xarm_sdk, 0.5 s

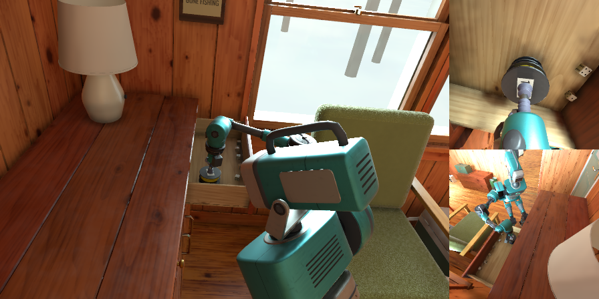R 581 -226 61, 6 5 -100, -27 -96 -7, 0. Camera -70 463 791, 55 -63 -55, -71 -70 10
arm.set_servo_cartesian([581.2, -226.2, 61.3, -176.2, -2.6, -15.7])
arm.set_gripper_position(0)

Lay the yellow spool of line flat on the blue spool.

arm.set_servo_cartesian([580.6, -225.8, 45.4, -176.1, -2.7, -15.7])
